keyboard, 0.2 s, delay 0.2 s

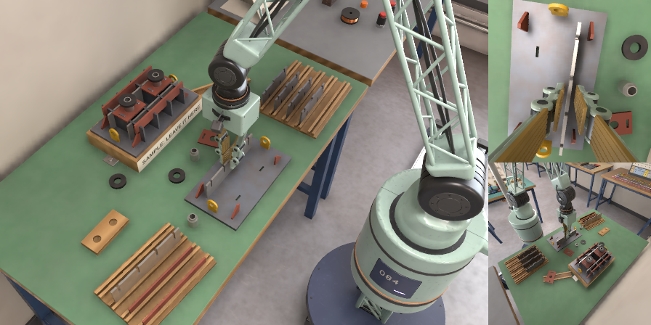R -3 1108 853, 0 100 0, -83 0 55, 19. Base. Camera 2001, 3 80 60, 100 -3 0

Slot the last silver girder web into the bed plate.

> a10 r30 s15
